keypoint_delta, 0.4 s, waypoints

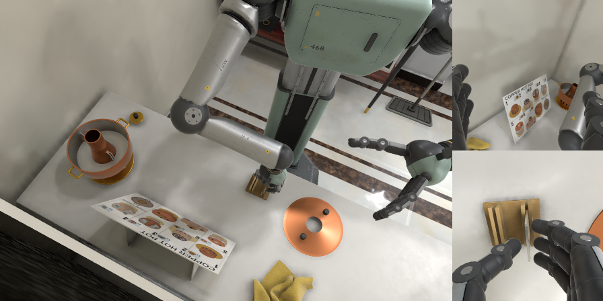R 192 1132 443, 0 100 1, 90 1 -43, 14, tips 0 -17 145, 23 13 147, 0 15 147, -23 13 147. L 305 595 247, -96 18 -23, -25 -13 96, 126, tips 0 76 145, 23 -74 147, 0 -74 147, -23 -74 147. Base. Camera 1210, 3 89 45, 100 -3 0

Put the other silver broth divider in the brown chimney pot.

R500505500512500495487500506t500508500i500491500m500492500r500491500 L500500500500500500500500500 B500500500
